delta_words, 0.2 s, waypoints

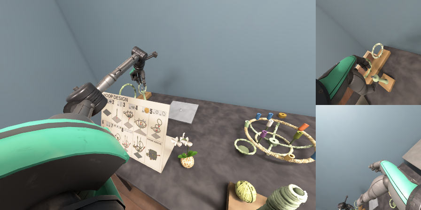R 432 -14 0, -58 -4 81, 81 5 58, 96, tips 15 -12 123, 21 106 124, 4 106 125, -13 107 122, -28 104 102. L -155 301 701, 0 100 -1, 56 -1 -83, 49, tips 15 -15 124, 23 -79 125, 6 -79 126, -10 -40 66, -21 -39 60. Base. Head 48 28. Camera 521, -9 57 81, 99 15 0

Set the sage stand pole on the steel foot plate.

R right 0 L left 1 down 6 close 1t500499500i500501500m500501499r500500500l500500500 B500500500 E500500
